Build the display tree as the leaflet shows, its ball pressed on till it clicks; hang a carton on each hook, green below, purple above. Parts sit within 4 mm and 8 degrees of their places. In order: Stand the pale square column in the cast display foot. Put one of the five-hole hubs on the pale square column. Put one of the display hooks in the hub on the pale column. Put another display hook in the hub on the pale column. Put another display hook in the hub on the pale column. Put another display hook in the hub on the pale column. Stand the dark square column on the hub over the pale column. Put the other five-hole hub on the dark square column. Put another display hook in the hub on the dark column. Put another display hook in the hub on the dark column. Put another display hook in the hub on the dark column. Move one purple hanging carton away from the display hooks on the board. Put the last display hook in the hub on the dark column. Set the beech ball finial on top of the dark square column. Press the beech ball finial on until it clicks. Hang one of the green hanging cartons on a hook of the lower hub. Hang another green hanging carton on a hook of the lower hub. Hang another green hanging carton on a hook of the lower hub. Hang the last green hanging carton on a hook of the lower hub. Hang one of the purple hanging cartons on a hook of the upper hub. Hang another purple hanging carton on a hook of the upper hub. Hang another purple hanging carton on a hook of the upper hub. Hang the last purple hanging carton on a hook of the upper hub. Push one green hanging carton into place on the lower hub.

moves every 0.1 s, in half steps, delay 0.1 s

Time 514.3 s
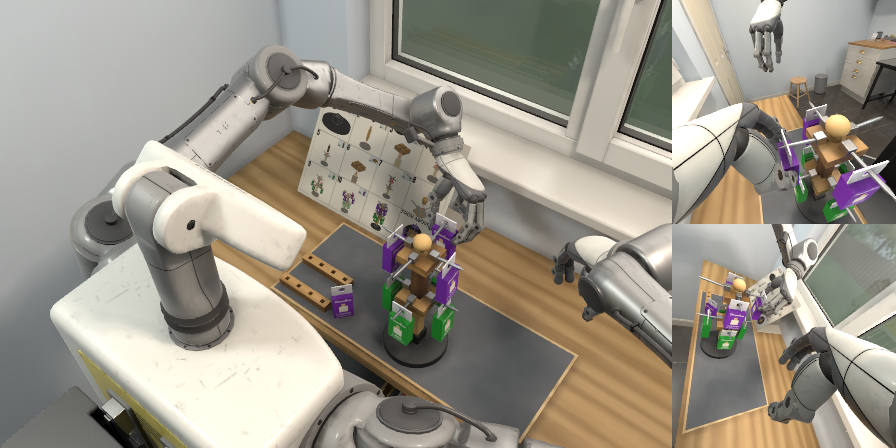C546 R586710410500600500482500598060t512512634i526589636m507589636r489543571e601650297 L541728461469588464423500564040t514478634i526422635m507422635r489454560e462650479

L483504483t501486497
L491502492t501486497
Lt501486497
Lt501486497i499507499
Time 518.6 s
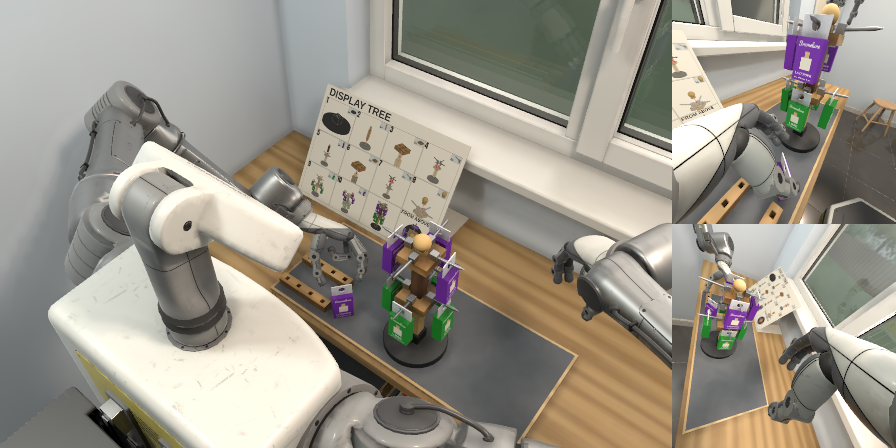C546 R586710410501600500482500598060t512512634i526589636m507589636r489543571e601650298 L490765468511577436401500484060t512488634i526411635m507411635r489456571e395671487

hold
hold
L500520497
L500542497
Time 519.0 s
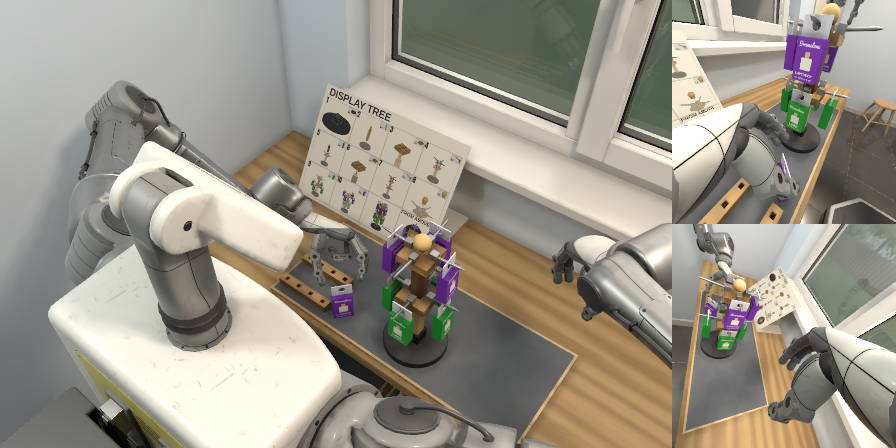C546 R586710410501600500482500598060t512512634i526589636m507589636r489543571e601650298 L490766468511577437401500484060t512488634i526411635m507411635r489456571e395671487

L500552497
L500550500
L499546498
L500540497
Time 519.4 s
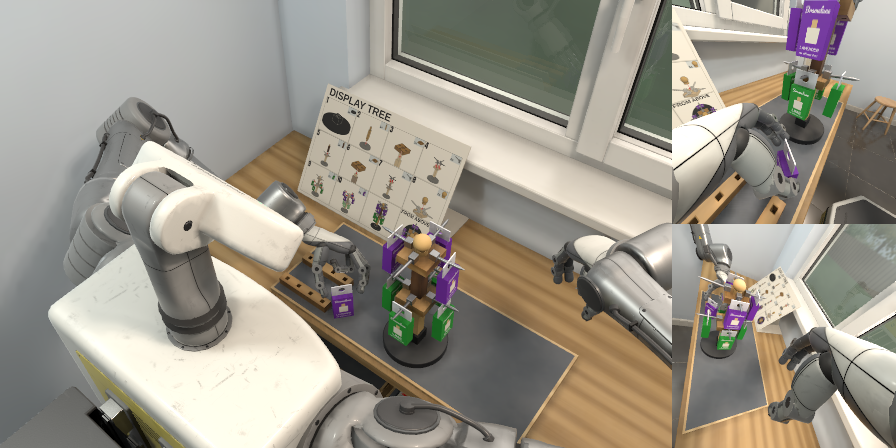C546 R586710410501600500482500598060t512512634i526589636m507589636r489543571e601650298 L490777468510576436401500484060t512488634i526411635m507411635r489456571e398680486

L499524498
hold
hold
hold
Lt501496500i500504500m500504500
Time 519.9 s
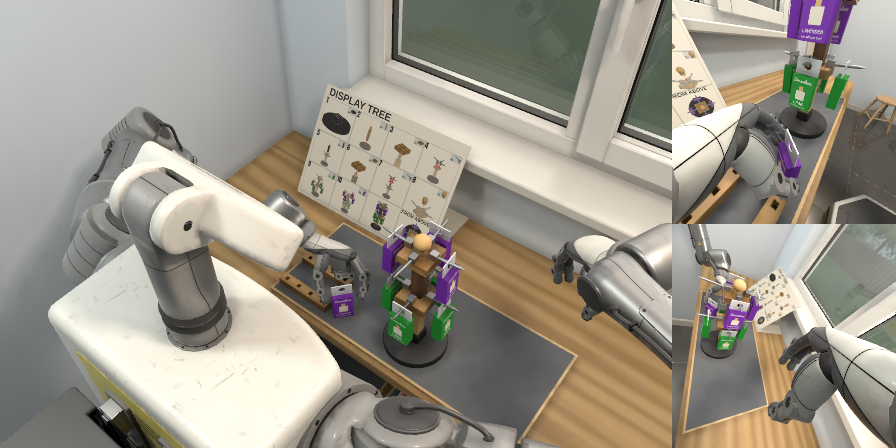C546 R586710410501600500482500598060t512512634i526589636m507589636r489543571e601650298 L490781467510576436401500484060t512488634i526411635m507411635r489456571e399684485

Lt501495500i500505500m500505500
Lt501495500i500505500m500505500
Lt501496500i500505500m500505500
Lt501496500i500505500m500505500
Li500505500m500505500
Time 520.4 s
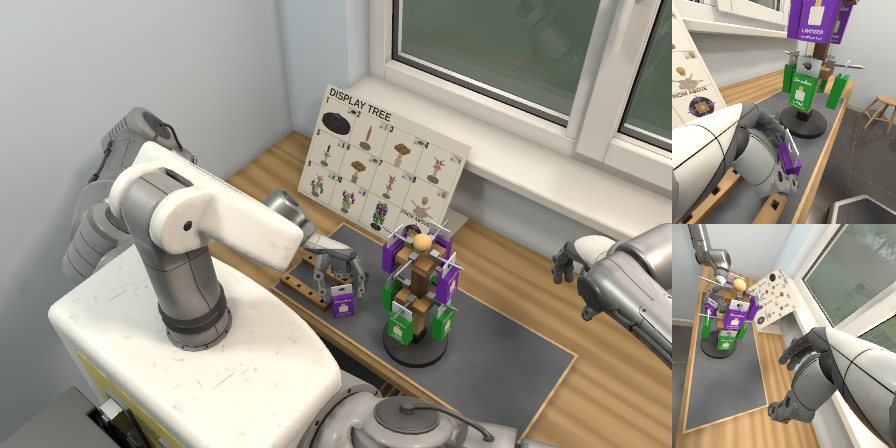C546 R586710410501600500482500598060t512512634i526589636m507589636r489543571e601650298 L490781467510577436401500484048t513482634i526418635m507418635r489456571e399684485

Lt501497500i500505500m500505500
Lt500501500i500505500m500505500
Li499500500m500501500
Lt500494499i499501499m500502499r500500499
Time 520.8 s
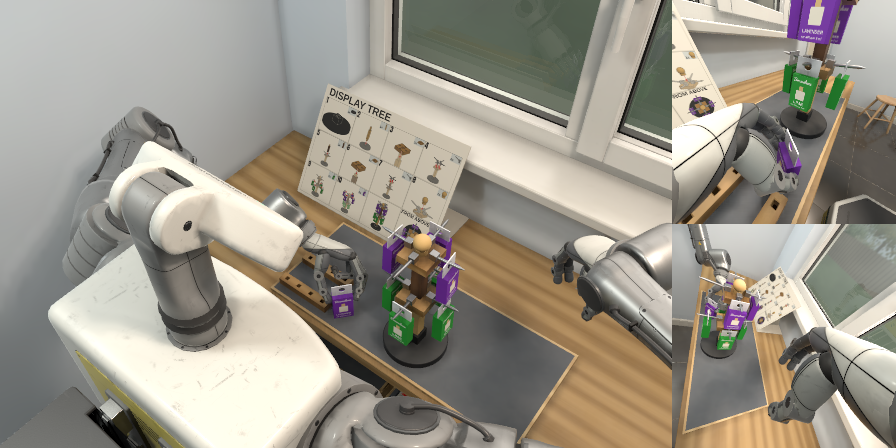C546 R586710410501600500482500598060t512512634i526589636m507589636r489543571e601650298 L490781468511577437401500484043t513482634i526423635m507423636r489456571e399684485

Lt501486498i499503499m500503498r500500497
Lt501484498i500506499m500505498
L499480498t501486498i500507499m500506498r500500497
L499450498t501487498i499508499m499508498r500500497
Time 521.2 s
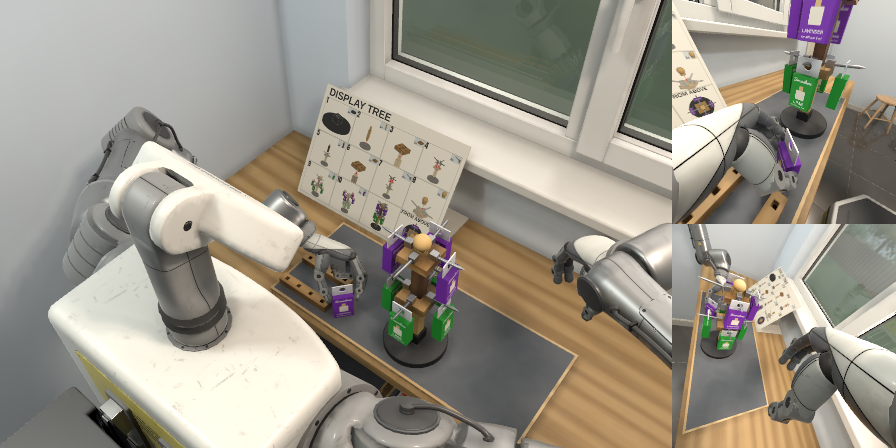C546 R586710410501600500482500598060t512512634i526589636m507589636r489543571e601650298 L490780468511577437401500484040t514478634i526422635m507422635r489456568e399683485

L499418498t501487498r500500497
L499396498t501487498r500500497
L500384497500500500500t501486498r500499497
L499384496t501486498m500506499r500499497
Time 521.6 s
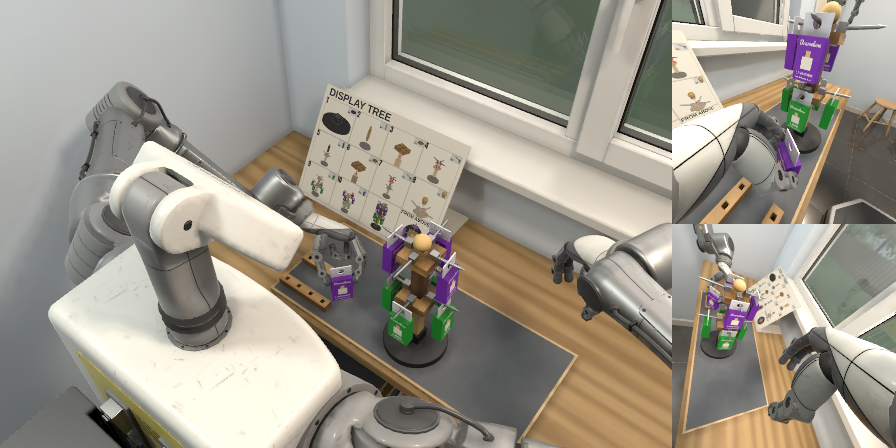C546 R586710410501600500482500598060t512512634i526589636m507589636r489543571e601650298 L490762468511577437401500484040t514479634i525423635m506423635r489456565e395672487

L499384498t501486498r500499497
L499384498t501486497
L499390493498510501500t500486497m500507498r500499498
L499400480498528501500t500486498
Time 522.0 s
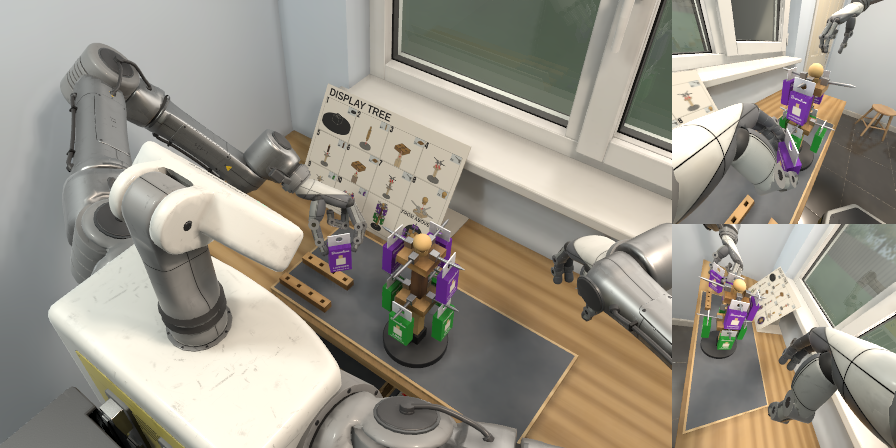C546 R586710410501600500482500598060t512512634i526589636m507589636r489543571e601650298 L490738467511577437401500484040t514479634i525423635m507423635r489455561e391652486

L500426466498546501500t500486498r500498499
L501460457498558501500t500486498
L501486455497566503500t500486497
L500496453498568504500t500486497
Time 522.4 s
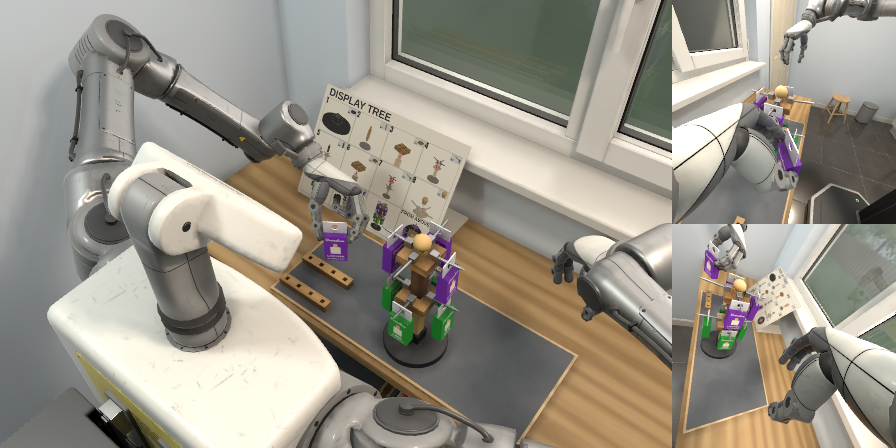C546 R586710410501600500482500598060t512512634i526589636m507589636r489543571e601650298 L489725460488577437402500518040t514479634i525423635m507423635r489453560e398640487

L500498450500568503500t500486497
L499498449498566501500t500486498e606496502
L499500449497566503500t500486498e610500496
L500500450500568503500t500486498
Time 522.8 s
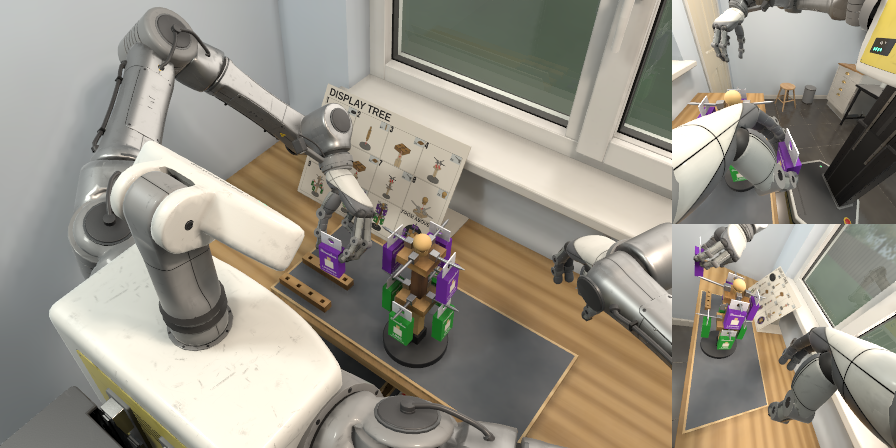C546 R586710410501600500482500598060t512512634i526589636m507589636r489543571e601650298 L488725450459576450422499563040t514479634i525423635m507423635r489453560e418638489

L502500453500566503500t500486497
L504498455498566501500t500486497
L505498456498566501500t500486497
L506500458498568501500t500486497
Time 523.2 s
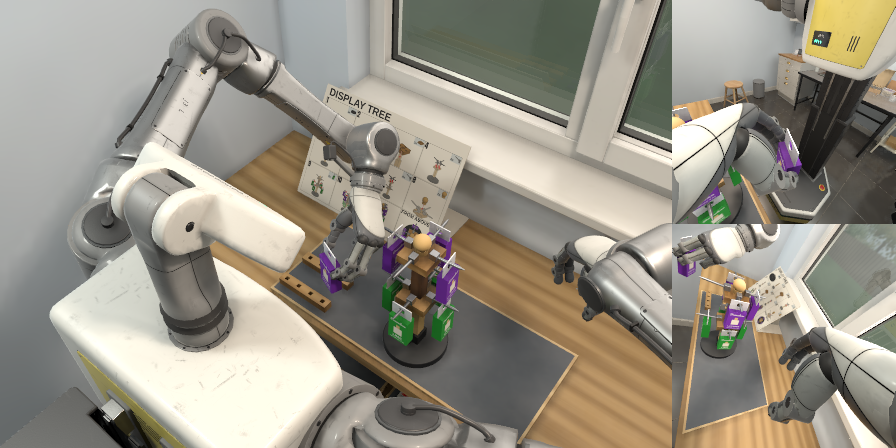C546 R586710410501600500482500598060t512512634i526589636m507589636r489543571e601650298 L488725442439576475461499592040t514479634i525423635m507423635r489453560e440638486

L505500459500568503500t500486498
L506500461500566503500t500486498
L506498464498564501500t500486498
L508498467498564501500t500486497e591498444
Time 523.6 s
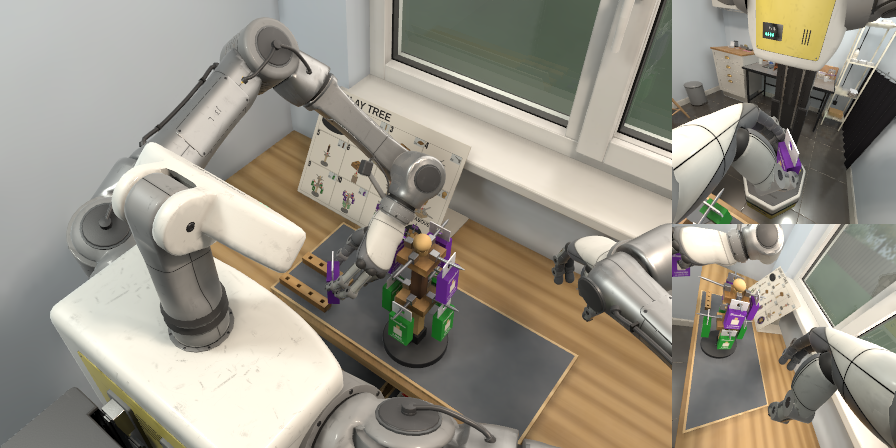C546 R586710409501600500482500598060t512512634i526589636m507589636r489543571e601650298 L490725434434575511515499599040t514479634i525423635m507423635r489453560e466638476

L508500469498566501500t500486497e589496438
L508500472498566501500t500486497
L509498474500564503500t499486497
L511498475501564502500t499486497
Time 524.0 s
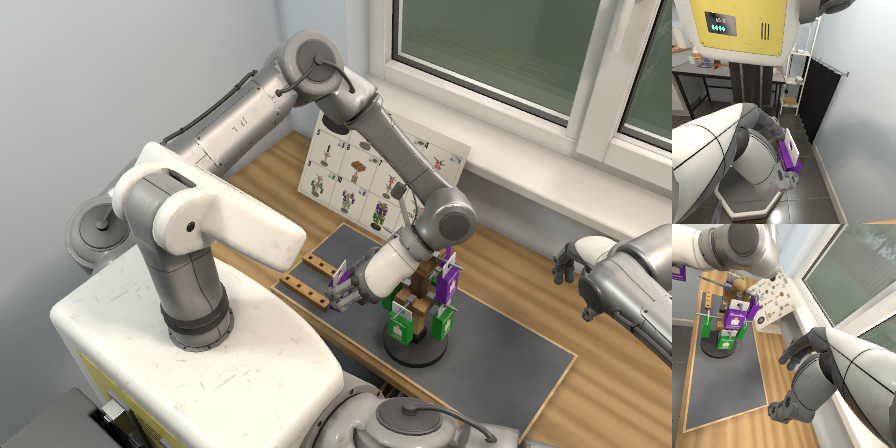C546 R586710409501600500482500598060t512512634i526589636m507589636r489543571e601650298 L492725430444574537555500583040t514479634i525423635m507423635r489453560e479637466

L510498478500566500500t499486498
L511498482498566501500t499486498i500507499
L514498486498564501500t499486498
L514498488498564501500t499486497
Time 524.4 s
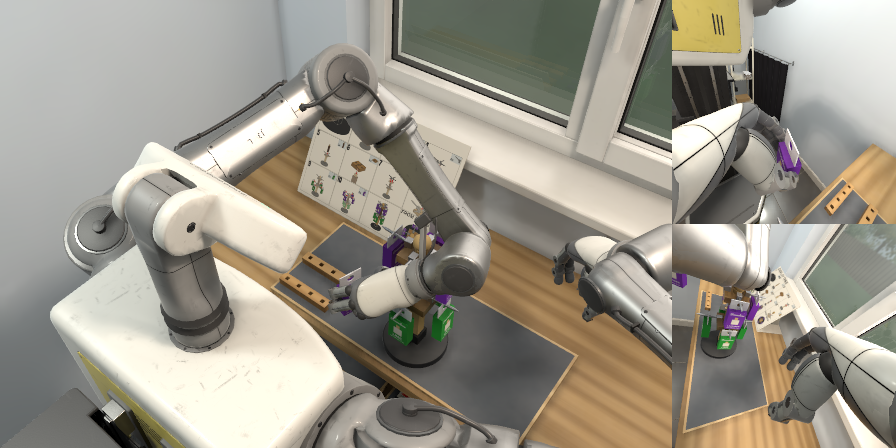C546 R586710409501600500482500598060t512512634i526589636m507589636r489543571e601650298 L496725427467574559588501547040t514479634i525423635m507423635r489453560e492635452

L515498490500564500500t499486497
L518498493500564500500t499486497
L517498496498564501500t499486497e525476442
L517498499498564501500t499486497e518474450
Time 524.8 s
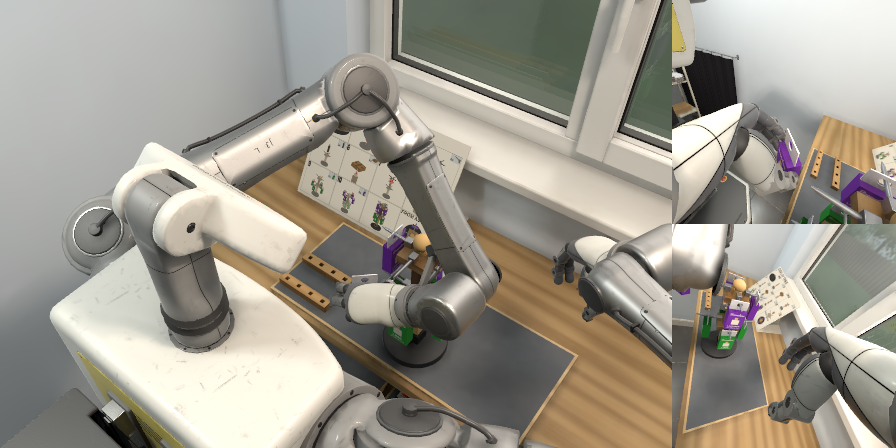C546 R586710410501600500482500598060t512512634i526589636m507589636r489543571e601650298 L502725426498574567600502500040t514479634i526423636m507423635r489453560e499631440

L518498500500564500500t499486497
L520496502500564500500t499486497e506490479
L521502506498558501500t499486497m500506498e500504500
L522514513500548500500t499486497e501510504
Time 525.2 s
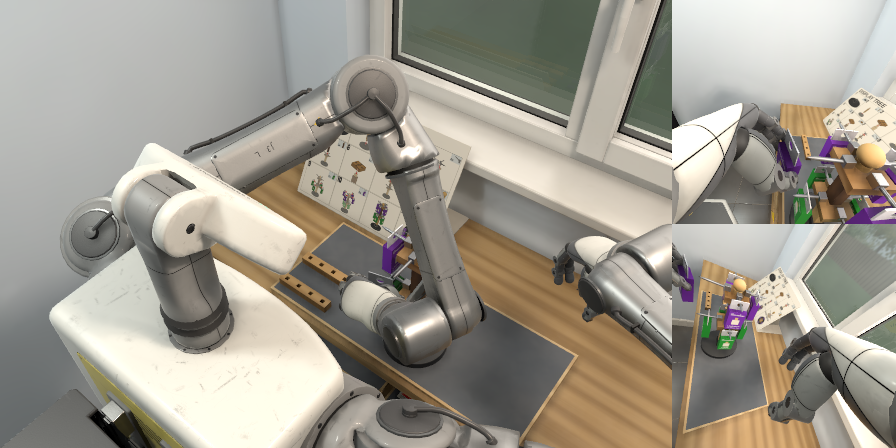C546 R586710409501600500482500598060t512512634i526589636m507589636r489543571e601650298 L509725426531575558586503449040t514479634i526423636m507423635r489453560e502627432

L517518514500530500500t499486498e503508497
L508508506500512500500t499486498e502504499
Lt499486498
L496498498t499486497
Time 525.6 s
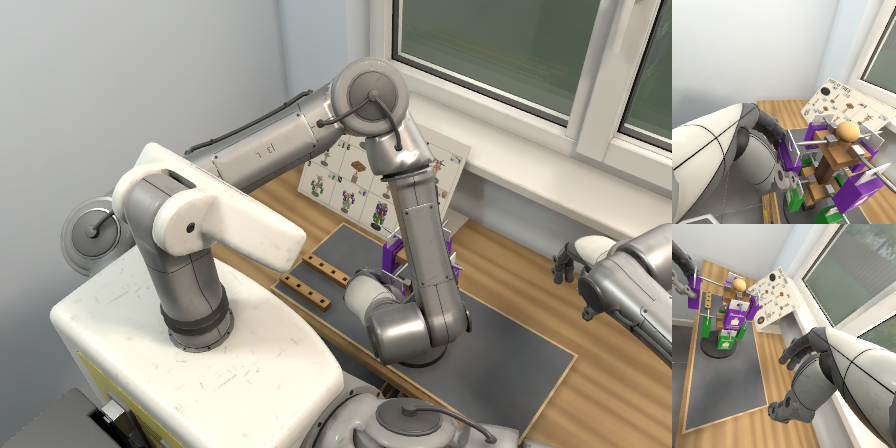C546 R586710410501600500482500598060t512512634i526589636m507589636r489543571e601650298 L513727428539575553578503438040t514479634i526423636m507423635r489453560e502627432

L494500500500500500500t499486497
Lt499486497
Lt499486497
Lt499486497
Lt499486497
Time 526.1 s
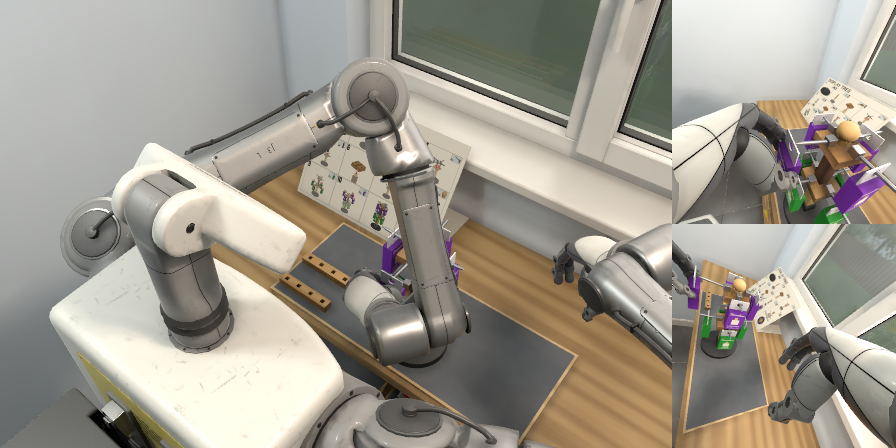C546 R586710410501600500482500598060t512512634i526589636m507589636r489543571e601650298 L512728428539575553578503438040t514479634i526423636m507423635r489453560e502628432

L494498500t499486497
Lt499486498i499507498
Lt499486498
Lt499486497
Lt499486498
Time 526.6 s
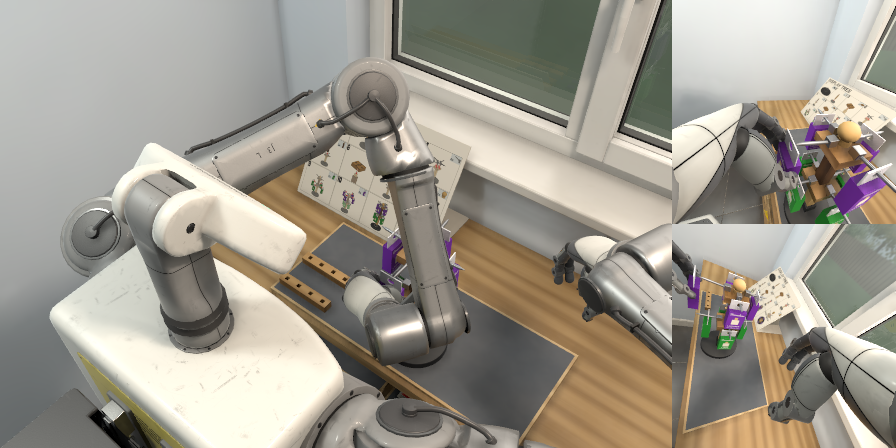C546 R586710410501600500482500598060t512512634i526589636m507589636r489543571e601650298 L512728428539575553578503438040t514479634i526423635m507423635r489453560e502627432

Lt499486498
L496498501497502497500t499486498
L498498504496506495500t499486497
L505498512t499486497
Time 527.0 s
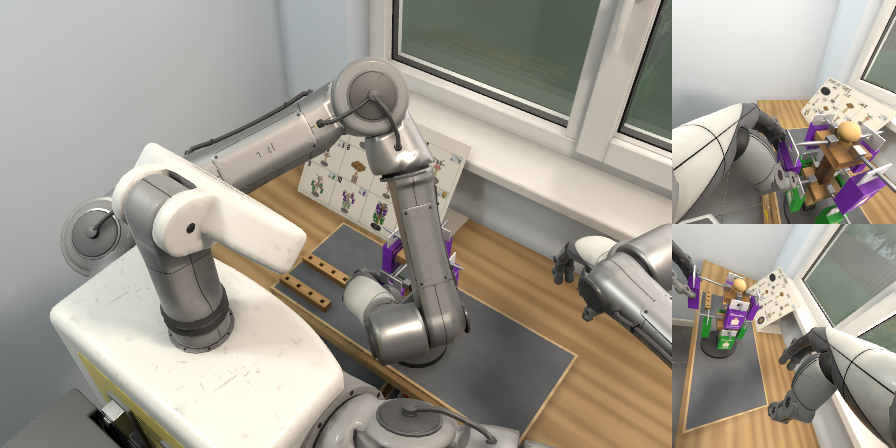C546 R586710410501600500482500598060t512512634i526589636m507589636r489543571e601650298 L512728428541575552578502437040t514479634i526423635m507423635r489453560e502627433

L512500521t499486497
L518502524t499486498
L518502524t499486498
L514504520t499486498
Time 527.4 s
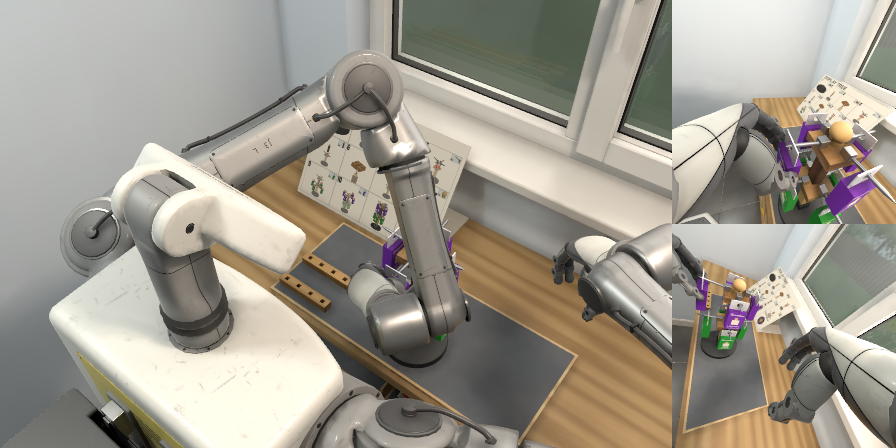C546 R586710410501600500482500598060t512512634i526589636m507589636r489543571e601650298 L515728432542575551577501436040t514479634i526423635m507423635r489453560e500626435

L510504515t499486497
L504502507t499486497
L498498501t500485497
Lt499486497
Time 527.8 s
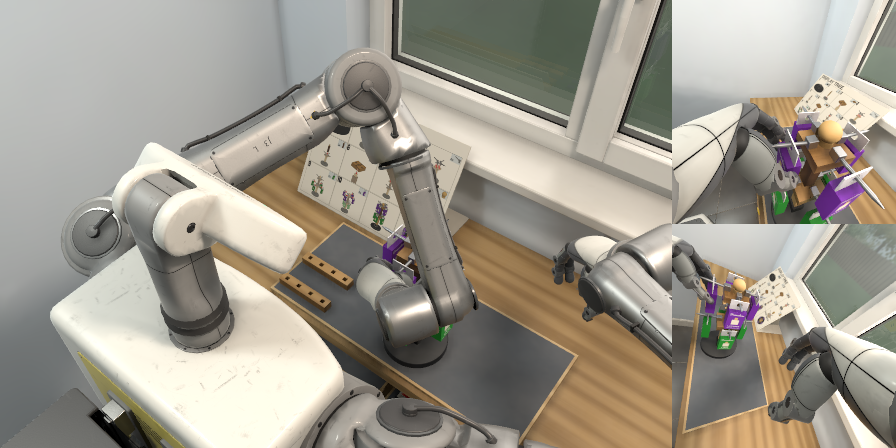C546 R586710410501600500482500598060t512512634i526589636m507589636r489543571e601650298 L518729435542575551577501436040t514479634i526423635m507423635r489453560e500627436

Lt499486498
Lt500489498i500505499m500505499
L499500498t500496500i500502500m500502500
Lt500501500i500499500m500499500
L499500498
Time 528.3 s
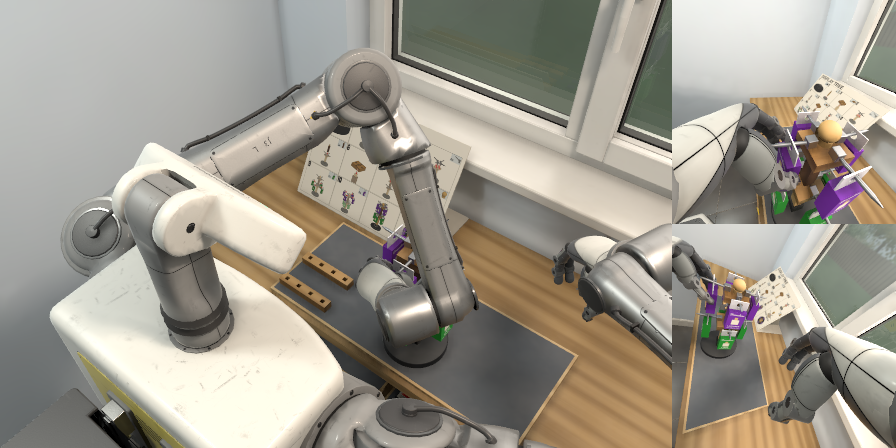C546 R586710410501600500482500598060t512512634i526589636m507589636r489543571e601650298 L518729435542575551577501436042t513480634i526422635m507422636r489453560e500627436

Li500499500m500499500
Lt500501500i500499500m500499500
L496496498t500503500i500497500m500497500
L485480489t499507500i500493500m500492500r500502503
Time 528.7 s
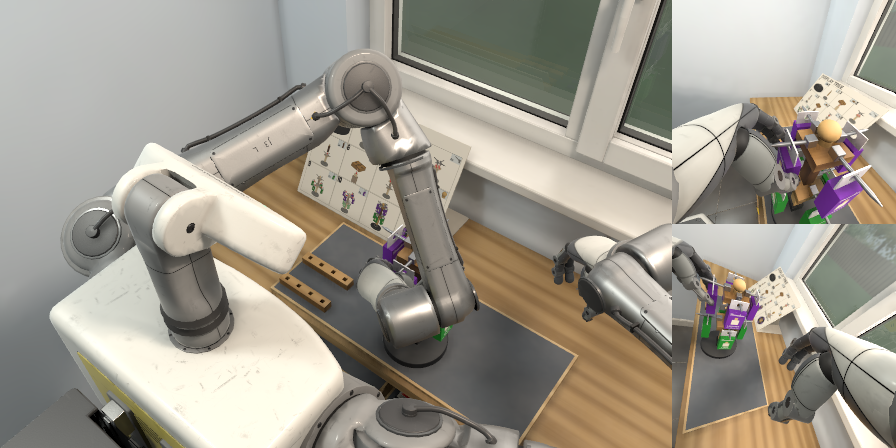C546 R586710410501600500482500598060t512512634i526589636m507589636r489543571e601650298 L519729435542575551577501436045t513481634i526421635m507421636r489453560e500627436

L473460478t499507500i500491500m500491500r500503507
L466448469t499504500r500503507
L463442463m499497500r500501506
L457434455r500501504
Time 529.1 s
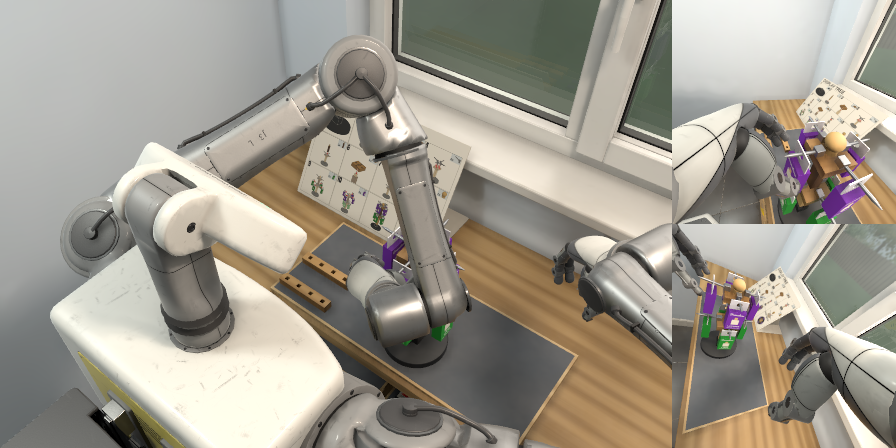C546 R586710410501600500482500598060t512512634i526589636m507589636r489543571e601650298 L513721430542575551577501436060t512488634i526412635m507411636r489456567e499621435

L450428448498500501500r500500503
L448424445r500500502
L449426446e484444469
L457440455r500500501e487454472
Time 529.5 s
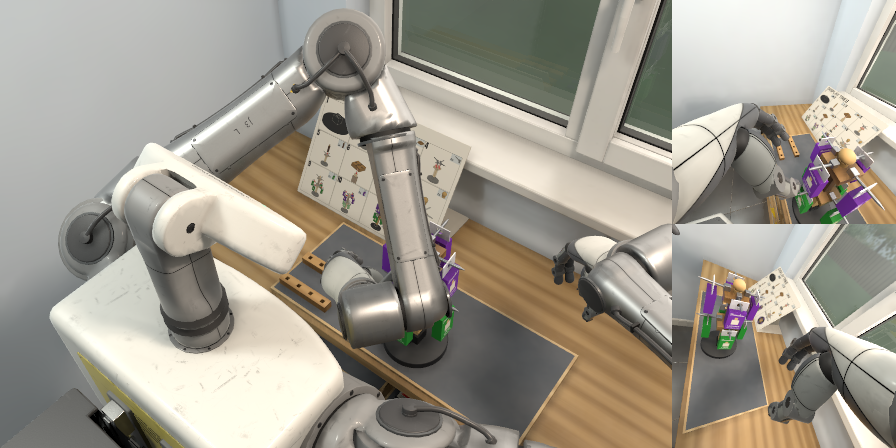C546 R586710410500600500482500598060t512512634i526589636m507589636r489543571e601650298 L504705418542576550576500435061t512488634i526411635m507411636r489456571e496610431

L467458467
L483478483
L493492495
hold
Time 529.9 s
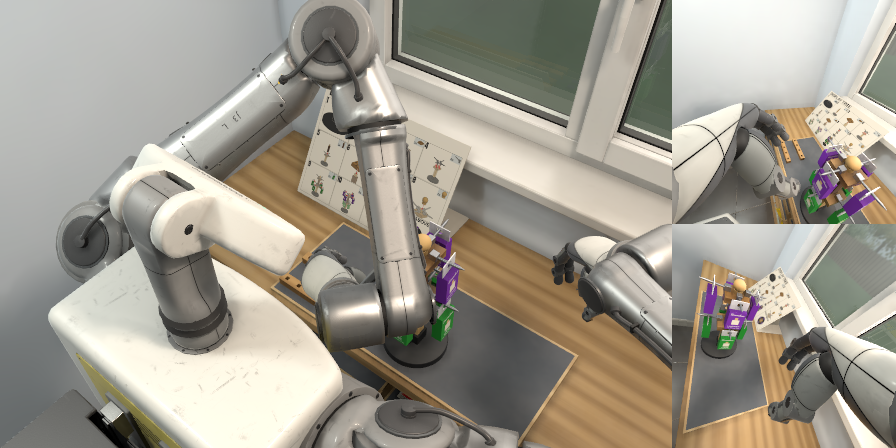C546 R586710409501600500482500598060t512512634i526589636m507589636r489543571e601650298 L498697412542576550576501435061t512488634i526411635m507411636r489456571e493603426

hold
hold
hold
hold
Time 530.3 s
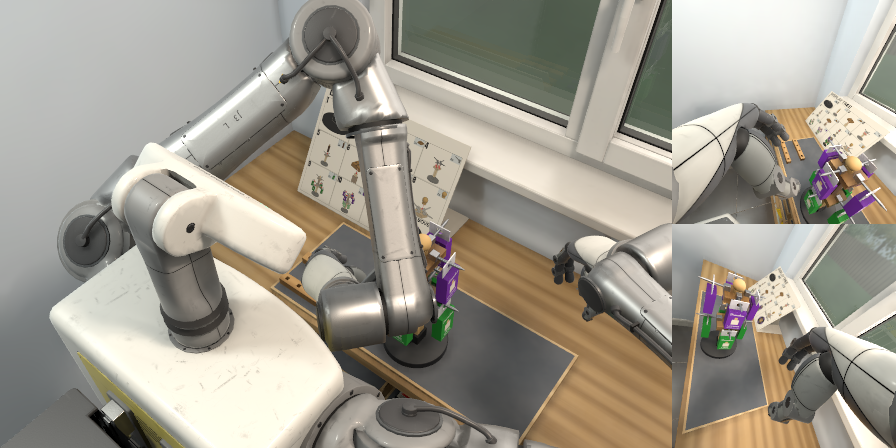C546 R586710410501600500482500598060t512512634i526589636m507589636r489543571e601650298 L498697412542576550577501436061t512488634i526411635m507411636r489456571e493603426

L504522507
L512546514
L516568518
L519582523497500500500e530574519
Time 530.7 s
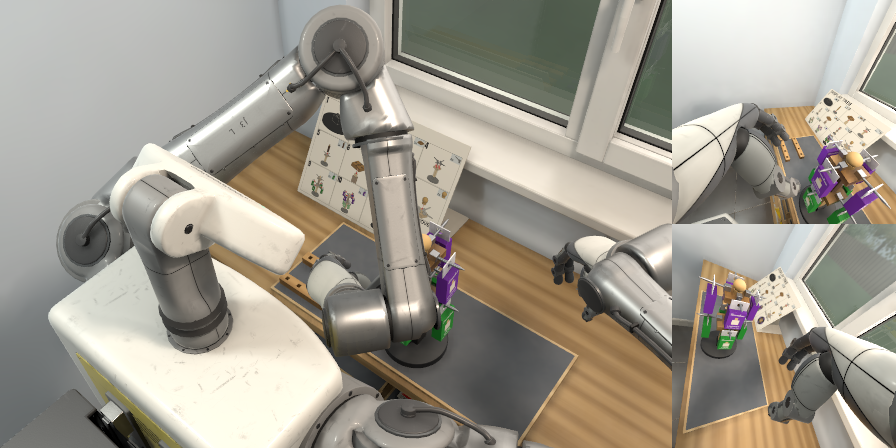C546 R586710410501600500482500598060t512512634i526589636m507589636r489543571e601650298 L500704414541576551577501436061t512488634i526411635m507411636r489456571e496607426

L521588524e528582526
L521590524e523584525
L521590524498502501500e518586527
L521590524
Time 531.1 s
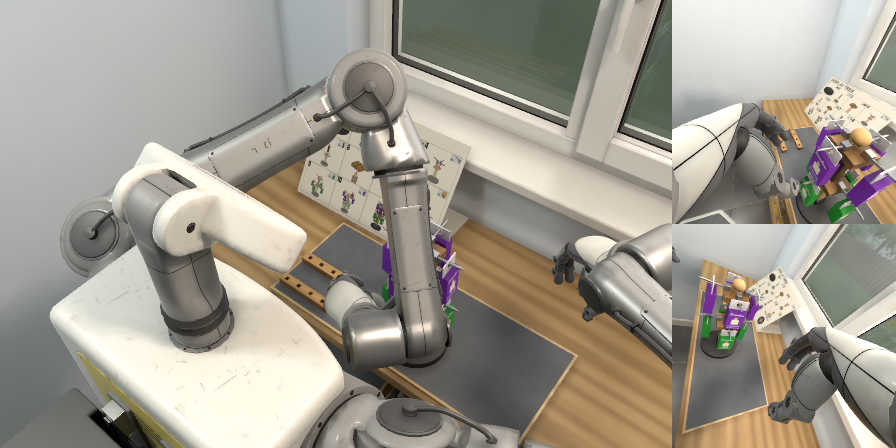C546 R586710410501600500482500598060t512512634i526589636m507589636r489543571e601650298 L506724420541576550577501436061t512488634i526411635m507411636r489456571e502624430

L521588524497502500500
L521588524
L521576524
L518558521
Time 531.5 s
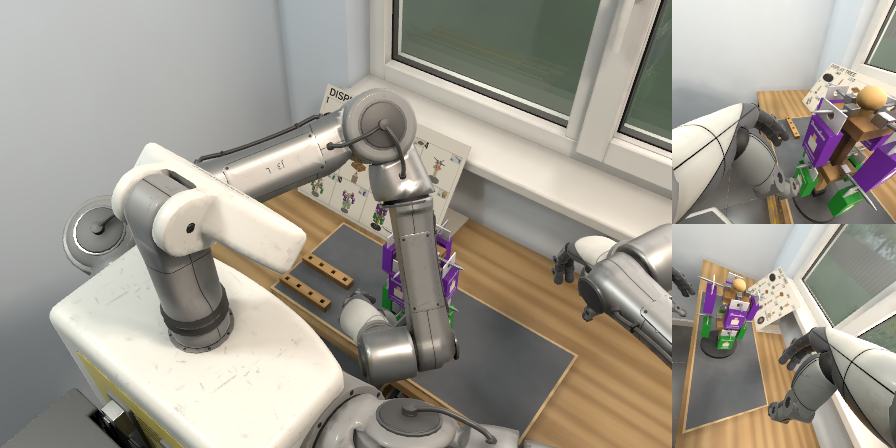C546 R586710410501600500482500598060t512512634i526589636m507589636r489543571e601650298 L512745426541577549576500435061t512488634i526411635m507411636r489456571e505644433

L509530514
L500508506498500501500
hold
hold
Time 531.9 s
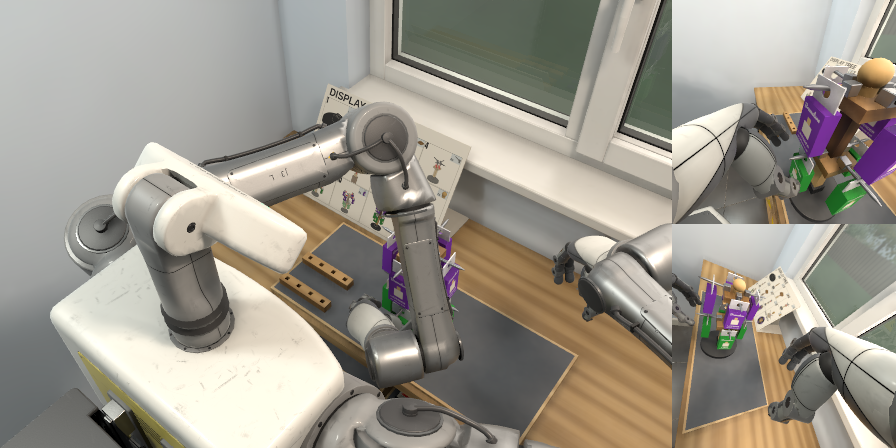C546 R586710410501600500482500598060t512512634i526589636m507589636r489543571e601650298 L513749428540578548576501435061t512488634i526411635m507411636r489456571e505646434

hold
hold
L506514508499500498500
L513528515e492530522
L514532520e487542532
